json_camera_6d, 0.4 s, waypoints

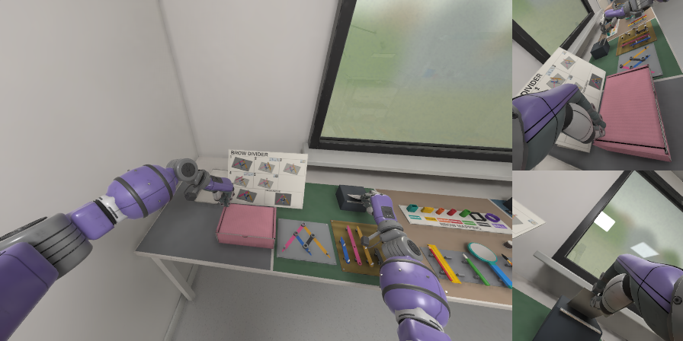R 429 114 675, 11 -7 99, 8 -99 -8, 0, tips 15 41 124, 22 52 125, 5 53 126, -12 48 120. L -115 125 651, 0 76 65, -90 28 -33, 0, tips 15 -41 124, 21 -51 126, 4 -49 125, -13 -51 122. Base. Camera 636, 0 -77 -64
{"right": {"position": [0.429, 0.114, 0.675], "rotation": [-0.991, -0.087, 0.101, 0.079, -0.994, -0.079], "gripper": 0.000, "thumb": [0.015, 0.041, 0.124], "index": [0.022, 0.052, 0.125], "middle": [0.005, 0.053, 0.126], "ring": [-0.012, 0.048, 0.120]}, "left": {"position": [-0.115, 0.125, 0.651], "rotation": [0.432, 0.586, -0.685, -0.902, 0.284, -0.326], "gripper": 0.000, "thumb": [0.015, -0.041, 0.124], "index": [0.021, -0.051, 0.126], "middle": [0.004, -0.049, 0.125], "ring": [-0.013, -0.051, 0.122]}, "base": [0.000, 0.000, 0.000]}

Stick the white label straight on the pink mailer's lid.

{"right": {"position": [0.427, 0.092, 0.644], "rotation": [-0.992, -0.084, 0.097, 0.076, -0.994, -0.081], "gripper": 0.000, "thumb": [0.016, 0.051, 0.120], "index": [0.021, 0.045, 0.122], "middle": [0.005, 0.049, 0.124], "ring": [-0.012, 0.049, 0.120]}, "left": {"position": [-0.114, 0.124, 0.651], "rotation": [0.431, 0.587, -0.685, -0.902, 0.284, -0.324], "gripper": 0.000, "thumb": [0.016, -0.045, 0.123], "index": [0.021, -0.048, 0.125], "middle": [0.004, -0.049, 0.125], "ring": [-0.013, -0.051, 0.122]}, "base": [0.001, 0.000, 0.000]}
